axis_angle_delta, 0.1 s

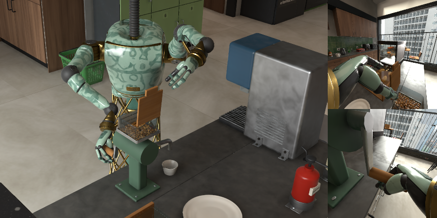R 526 -60 53, 39 41 -82, 71 -70 -1, 0, tips 11 42 101, 17 36 103, 3 41 103. L 594 153 427, 30 -73 -62, -95 -18 -25, 74, tips 13 5 104, 17 -80 107, 4 -84 106. Camera 1957 137 1083, -87 0 -49, -2 100 3

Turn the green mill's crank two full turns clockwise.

right position: -4.0 4.2 1.6; rotation: -0.05 -0.98 -0.19 0.8; thumb: 0.8 2.9 -2.1; index: -0.3 -2.1 -1.5; middle: 0.1 -1.0 -0.6
left position: -0.2 0.3 0.1; rotation: -0.79 -0.61 -0.04 0.2; gripper: 7.5; thumb: 0.0 0.1 0.0; index: 0.0 -0.3 -0.1; middle: 0.0 0.0 0.0
